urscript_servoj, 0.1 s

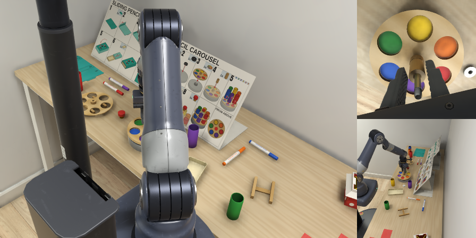R joints -52 49 81 -1 51 0, 366 388 93, 0 -1 -100, 79 -62 1, 30. Torso joints 538. Base. Camera -310 -324 907, 59 50 -63, 69 -72 7
servoj([-0.9067, 0.8539, 1.4083, -0.0122, 0.8845, 0.0074])
rq_move(186)
set_torso([0.538])
set_base([0.000, 0.000, 0.0000])

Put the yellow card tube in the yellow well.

servoj([-0.9052, 0.8376, 1.4075, -0.0120, 0.9012, 0.0057])
rq_move(171)
set_base([0.000, 0.000, -0.0002])
